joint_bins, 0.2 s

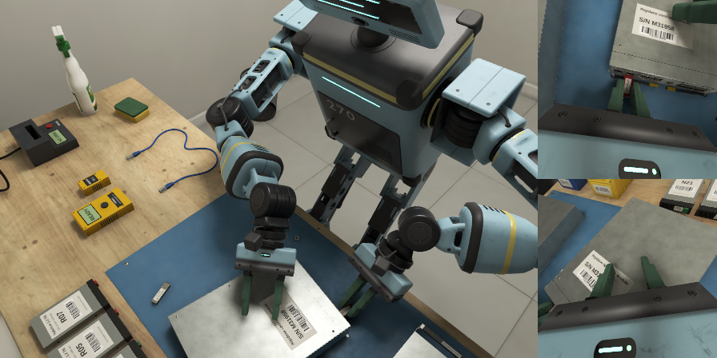R joints 99 -5 -77 70 -142 56 42, 626 190 54, 61 49 -62, 62 -78 0, 46. L joints 103 76 -88 135 -135 61 60, 484 295 26, 64 -11 -76, -18 -98 -1, 14. Torso joints 411. Camera 844 447 765, -47 -51 -72, -73 69 0

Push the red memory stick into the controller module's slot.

128 128 128 128 128 128 128 108 128 128 128 128 128 128 128 1 128
